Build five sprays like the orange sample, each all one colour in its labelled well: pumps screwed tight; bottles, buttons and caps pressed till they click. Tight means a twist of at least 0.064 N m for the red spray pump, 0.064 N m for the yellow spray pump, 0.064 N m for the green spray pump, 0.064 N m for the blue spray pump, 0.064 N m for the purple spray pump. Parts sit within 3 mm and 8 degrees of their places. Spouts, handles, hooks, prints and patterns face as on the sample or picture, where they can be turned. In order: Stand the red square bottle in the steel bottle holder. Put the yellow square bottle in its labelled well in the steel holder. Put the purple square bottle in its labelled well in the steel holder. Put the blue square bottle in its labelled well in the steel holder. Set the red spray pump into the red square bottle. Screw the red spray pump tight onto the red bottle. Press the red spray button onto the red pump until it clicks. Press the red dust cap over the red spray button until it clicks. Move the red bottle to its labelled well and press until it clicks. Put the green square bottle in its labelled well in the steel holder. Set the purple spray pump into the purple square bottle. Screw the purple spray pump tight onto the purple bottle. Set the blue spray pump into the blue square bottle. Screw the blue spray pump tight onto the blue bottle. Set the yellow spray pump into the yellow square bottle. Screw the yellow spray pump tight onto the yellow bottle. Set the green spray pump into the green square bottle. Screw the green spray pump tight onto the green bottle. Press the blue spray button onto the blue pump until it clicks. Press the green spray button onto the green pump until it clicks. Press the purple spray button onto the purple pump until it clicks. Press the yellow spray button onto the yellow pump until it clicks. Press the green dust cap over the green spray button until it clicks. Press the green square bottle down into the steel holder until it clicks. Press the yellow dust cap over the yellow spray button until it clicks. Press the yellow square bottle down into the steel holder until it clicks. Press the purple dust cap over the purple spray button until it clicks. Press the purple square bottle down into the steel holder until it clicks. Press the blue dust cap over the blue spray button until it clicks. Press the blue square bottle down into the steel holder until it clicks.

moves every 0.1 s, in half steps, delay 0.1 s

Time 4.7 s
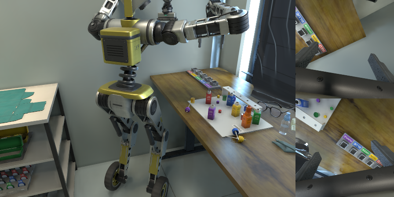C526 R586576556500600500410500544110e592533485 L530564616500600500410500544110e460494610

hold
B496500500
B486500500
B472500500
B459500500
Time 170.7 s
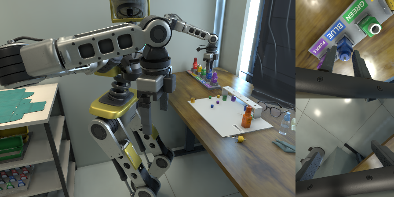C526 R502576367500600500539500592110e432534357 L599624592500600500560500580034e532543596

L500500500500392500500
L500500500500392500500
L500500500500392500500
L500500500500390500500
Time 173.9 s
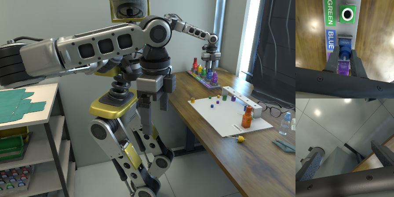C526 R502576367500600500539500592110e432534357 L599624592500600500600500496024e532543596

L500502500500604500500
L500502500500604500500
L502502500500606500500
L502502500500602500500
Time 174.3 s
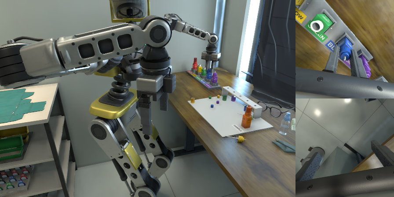C526 R502576367500600500539500592110e432534357 L599624592500600500568500427024e532543596

L500502500500570498500
L500502500500528498500
hold
hold
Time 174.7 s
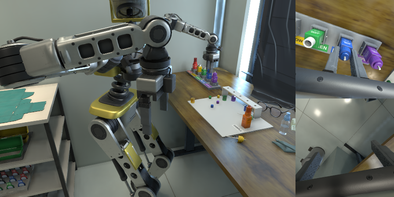C526 R502576367500600500539500592110e432534357 L599624592500600500533500406024e532543596

L502502500500500500510
hold
hold
hold
L498500500500494500500
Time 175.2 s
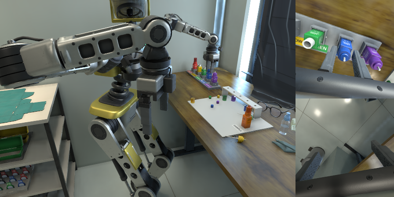C526 R502576367500600500539500592110e432534357 L599625592500600500533500405034e532543596

L500500500500480500500
L500500500500456500500
L500498500500428500500
L500498500500406500500
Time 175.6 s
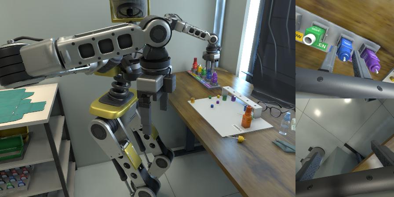C526 R502576367500600500539500592110e432534357 L599625592500600500548500412034e532543595

L500500500500398500500
L500500500500396500500e498504502
L500500500500396500500
L500500500500398500500
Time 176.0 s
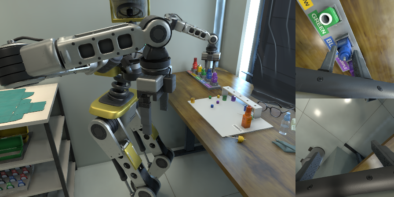C526 R502576367500600500539500592110e432534357 L599625592500600500594500467034e532543596

L500500500500398500500
L500498500500396500500
L500498500500396500500
L500500500500408500500
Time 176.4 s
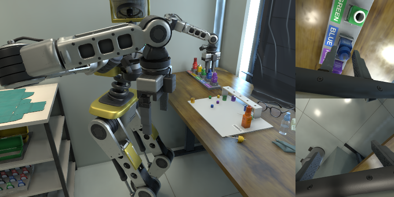C526 R502576367500600500539500592110e432534357 L599624592500600500590500543034e532543596

L500500500500436500500
L500500500500462500500
hold
hold
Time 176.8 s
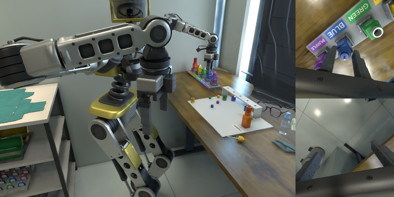C526 R502576367500600500539500592110e432534357 L599624592500600500558500581034e532543596

L500500500500500500486
hold
hold
hold
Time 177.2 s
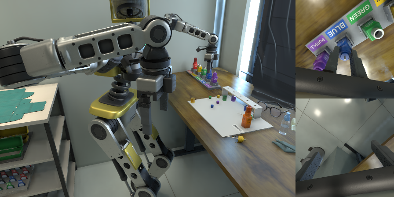C526 R502576367500600500539500592110e432534357 L599624592500600500557500582024e532543596

L500500500500504500500
L500502500500534500500
L500502500500572500500
L500502500500592500500
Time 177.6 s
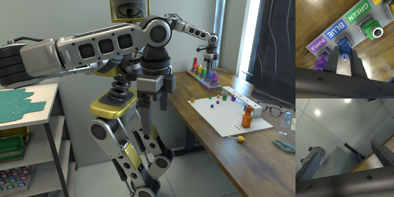C526 R502576367500600500539500592110e432534357 L599624592500600500565500576024e532543596

L500502500500596500500
L500502500500596500500
L500502500500598500500
L500502500500598500500
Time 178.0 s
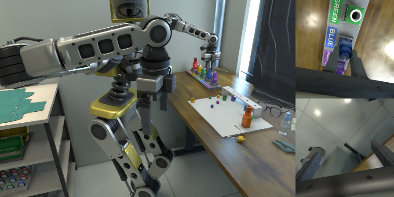C526 R502576367500600500539500592110e432534357 L599624592500600500599500516024e532543596

L500502500500598500500e498508504
L500502500500598500500
L500500500500598500500
L500500500500598500500
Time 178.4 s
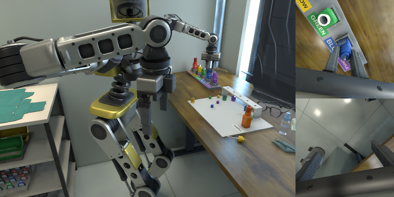C526 R502576367500600500539500592110e432534357 L599624592500600500584500445024e532544596

L502500500500594500500
L502500500500564500500
L500500500500526500500
L500500500500506500500
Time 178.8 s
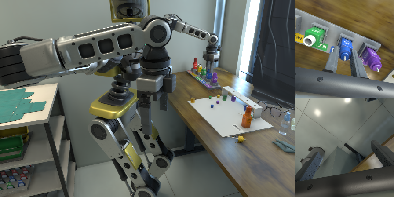C526 R502576367500600500539500592110e432534357 L599625592500600500536500407024e532544596

hold
L500500500500500500513
hold
hold
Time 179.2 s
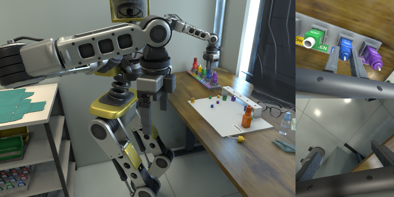C526 R502576367500600500539500592110e432534357 L599625592500600500533500406026e532544596

hold
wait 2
L500474500
L500450492500502500504
L497448460500506500500
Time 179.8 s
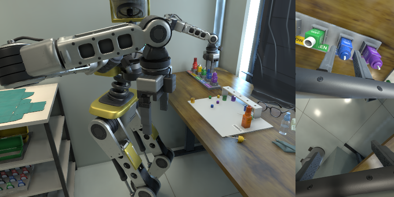C526 R502576367500600500539500592110e432534357 L599623592500600500533500406037e531543596

L494464422500510502500
L493486394500514504500
L494504380498516502500
L494512376498518502500
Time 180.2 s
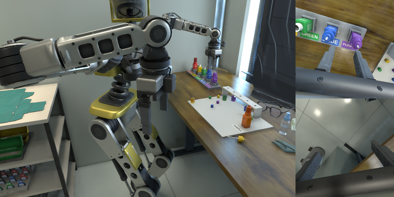C526 R502576367500600500539500592110e432534357 L598614577499600500526500404041e531543596

L494516376500518502500
L492518376500516502500
L492518378498516502500
L494516378498516502500
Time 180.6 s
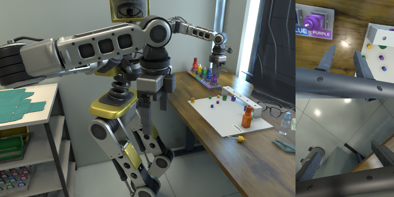C526 R502576367500600500539500592110e432534357 L597618550498600500514500401041e541549592

L494516376500516502500e568542448
L494516376500518502500e570538438
L492516376500518502500
L492516378500516502500
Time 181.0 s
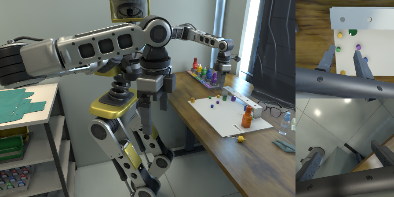C526 R502576367500600500539500592110e432534357 L596621523496600500501500400041e555558581

L494516378498516502500
L494516378498516502500
L494514378500518502500
L492512376500518502500
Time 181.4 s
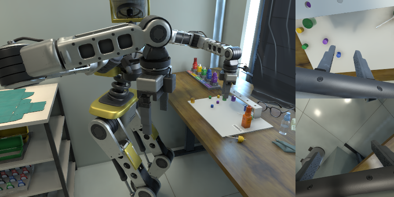C526 R502575367500600500539500592110e432534357 L594625496495600500488500401041e568567562

L492512376500516502500
L492512376500516502500
L494510376500518500500
L494508376500518500500e506498378
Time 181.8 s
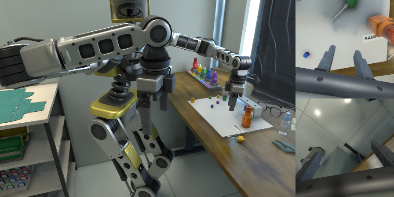C526 R502576367500600500539500592110e432534357 L593627469493600502476500403041e576572537

L494508378500516502500e496490378
L494506388498516502500
L493506400498514500500
L496506424500510500500
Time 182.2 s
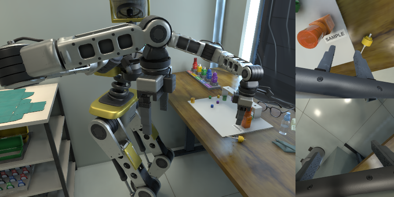C526 R502576367500600500539500592110e432534357 L592629443492600503464500407041e575571510

L498504446500508500500
L499502472
L500500492
hold
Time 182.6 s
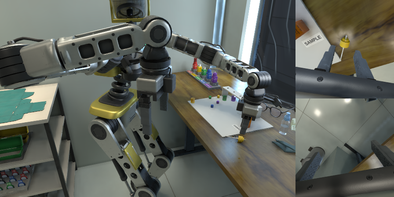C526 R502576367500600500539500592110e432534357 L591630430492600504458500409041e571569496

hold
L500520500
L498540502
L496550502
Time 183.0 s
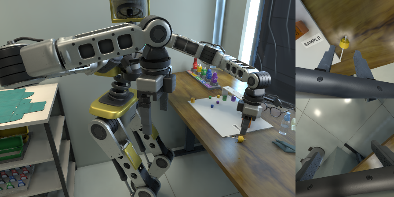C526 R502576367500600500539500592110e432534357 L591631430492600504458500409041e571570496

L498548502
L498544502
L498538502
L498522502
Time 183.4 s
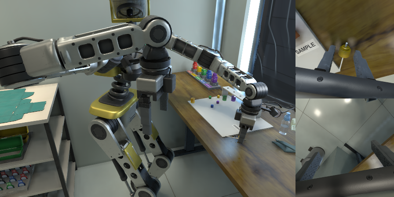C526 R502576367500600500539500592110e432534357 L591642431492600504458500409041e568575495

hold
hold
hold
L500504500500500500460
hold
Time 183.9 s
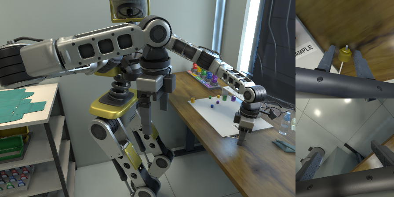C526 R502576367500600500539500592110e432534357 L590644431492600504458500409041e568576494

hold
hold
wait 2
L500480506500498500500
L500456514498496498500
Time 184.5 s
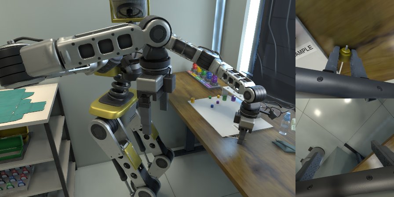C526 R502576367500600500539500592110e432534357 L591644431493600504458500409024e568576494

L503448540494494492500
L504456570494490486500
L505464596493484480500e532492627
L504468612491482476500e522486641
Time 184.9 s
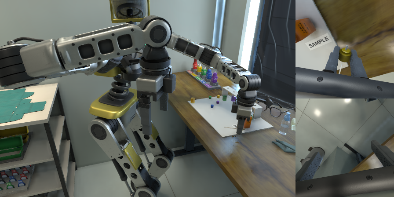C526 R502576367500600500539500592110e432534357 L591635439499600500463500407024e574574509

L504470622493480476500
L504474624493480474500
L506474624495480474500
L506474626495480474500
